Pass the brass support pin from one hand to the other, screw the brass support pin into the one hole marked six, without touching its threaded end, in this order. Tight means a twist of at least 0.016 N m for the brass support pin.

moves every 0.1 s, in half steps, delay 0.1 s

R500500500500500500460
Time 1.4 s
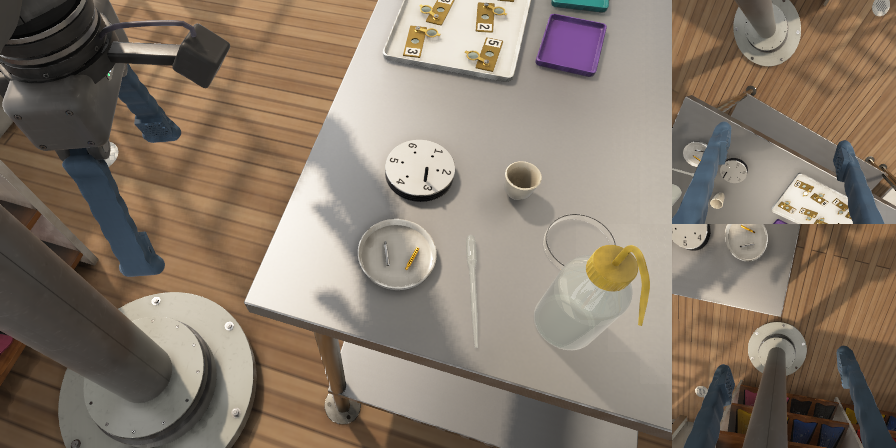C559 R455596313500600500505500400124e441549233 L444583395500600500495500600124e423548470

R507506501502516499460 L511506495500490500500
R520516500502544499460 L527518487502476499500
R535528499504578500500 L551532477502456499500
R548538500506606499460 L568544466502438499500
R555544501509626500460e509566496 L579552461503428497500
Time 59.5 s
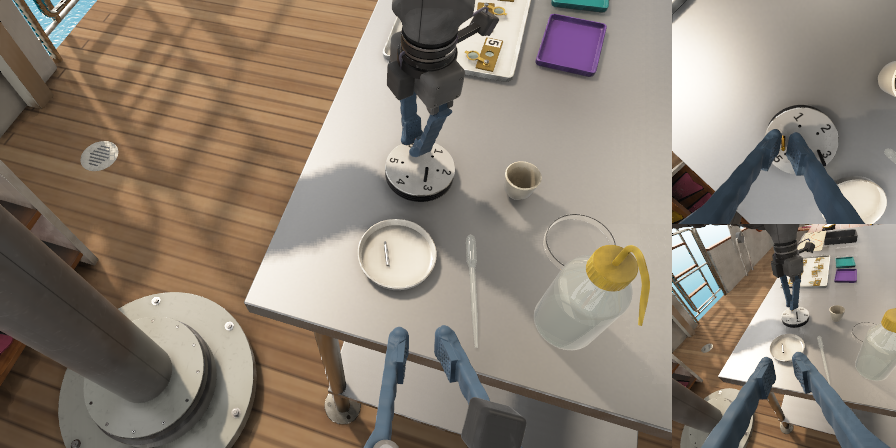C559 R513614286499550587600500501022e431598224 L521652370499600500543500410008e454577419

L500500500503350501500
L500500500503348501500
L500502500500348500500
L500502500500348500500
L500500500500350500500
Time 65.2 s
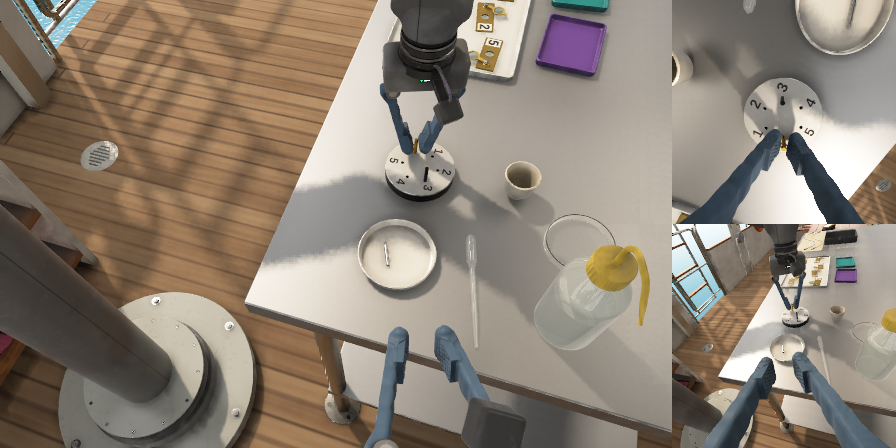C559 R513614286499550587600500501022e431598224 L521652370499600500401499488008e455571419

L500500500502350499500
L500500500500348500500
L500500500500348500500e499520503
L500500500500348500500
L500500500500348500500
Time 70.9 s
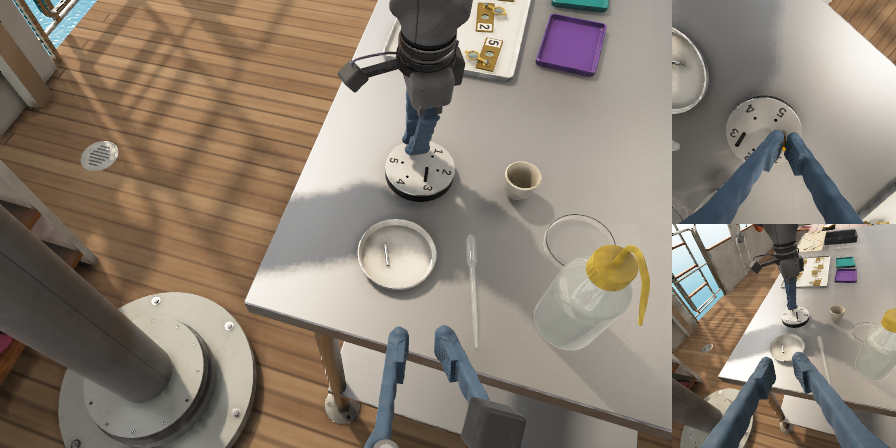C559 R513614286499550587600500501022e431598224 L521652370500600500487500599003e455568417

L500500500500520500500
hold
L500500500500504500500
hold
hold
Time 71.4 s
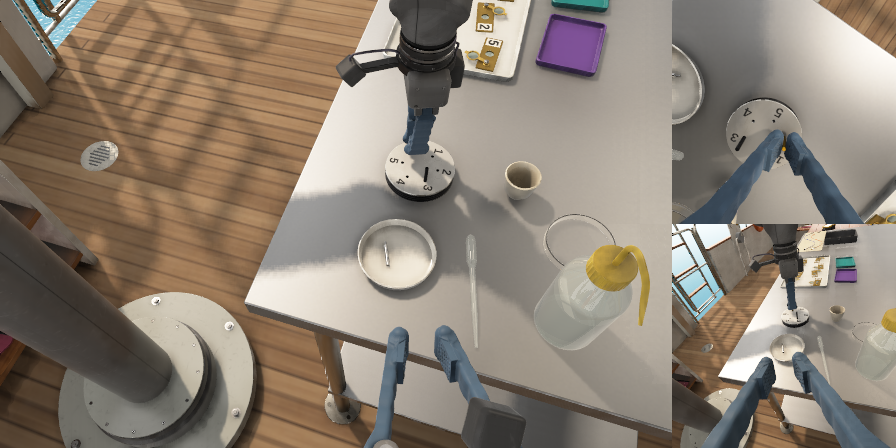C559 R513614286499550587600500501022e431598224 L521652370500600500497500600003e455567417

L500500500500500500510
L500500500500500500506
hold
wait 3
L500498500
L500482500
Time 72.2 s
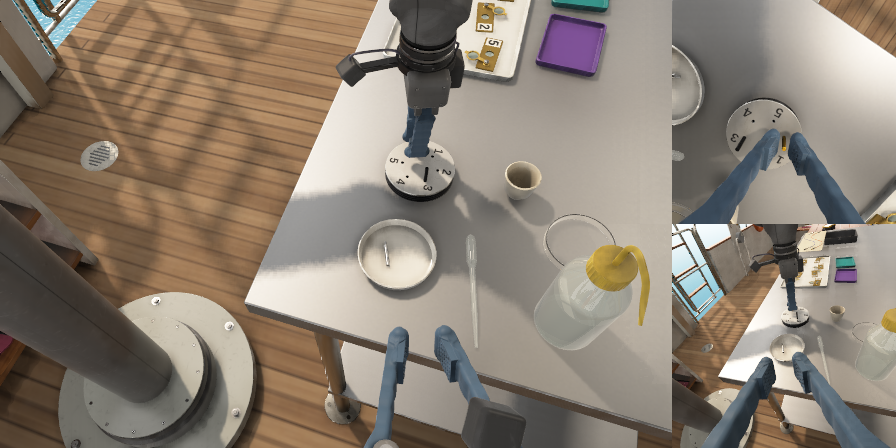C559 R513614286499550587600500501022e431598224 L521652370500600500498500600012e455567417

L500460500500500500528
L502434499e497470508
L502418499e496460506
L500408500
L500406500
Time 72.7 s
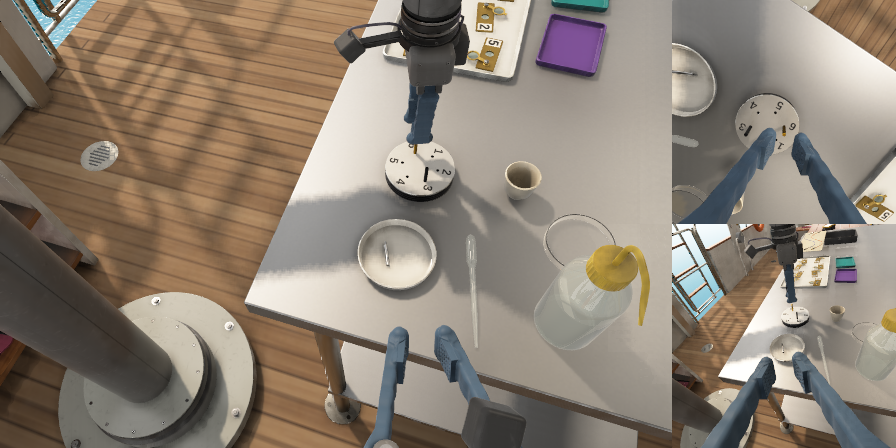C559 R513614286499550587600500501022e431598224 L521641370500600500497500600033e455563418

L500422500
L500442500
L500468500
L500484500
hold
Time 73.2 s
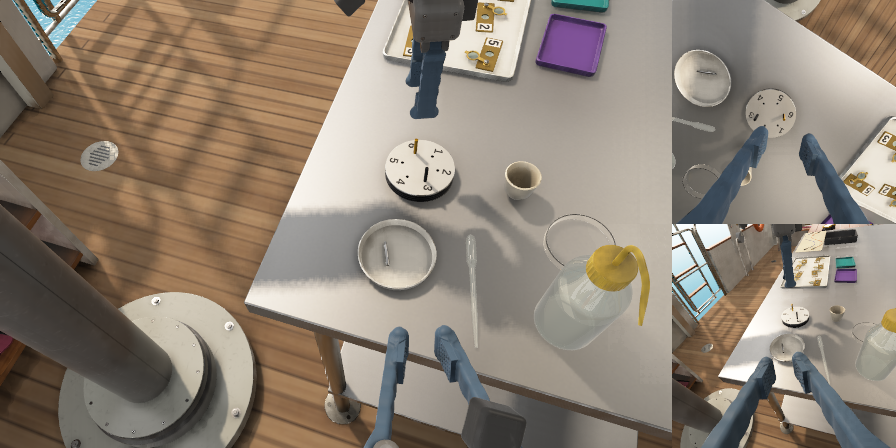C559 R513614286499550587600500501022e431598224 L521627370500600500497500600040e453554419

hold
hold
hold
hold
hold
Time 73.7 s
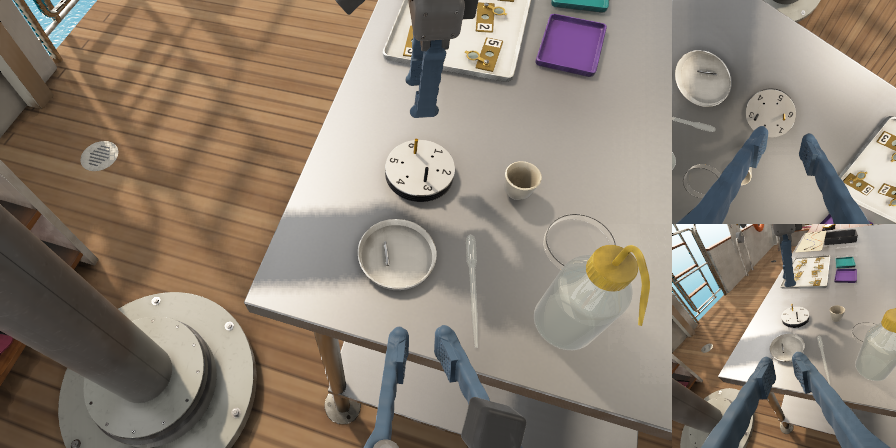C559 R513614286499550587600500501022e431598224 L521627370500600500497500600040e453554418

hold
hold
hold
hold
hold
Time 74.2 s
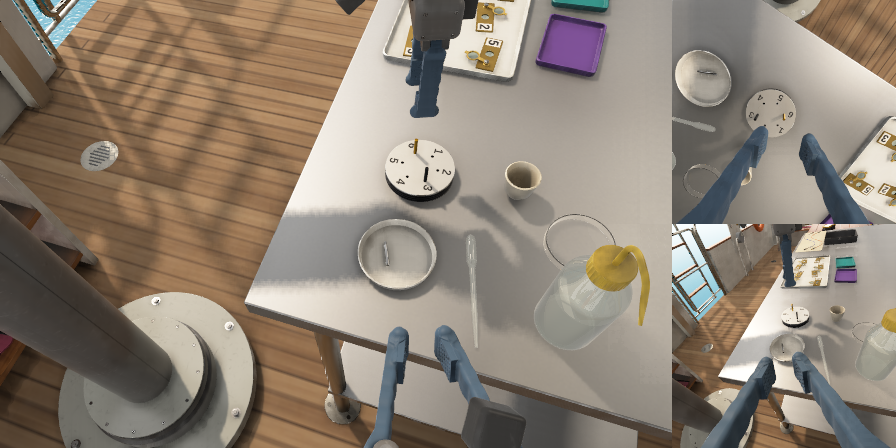C559 R513614286499550587600500501022e431598224 L521627370500600500497500600040e453554418

done
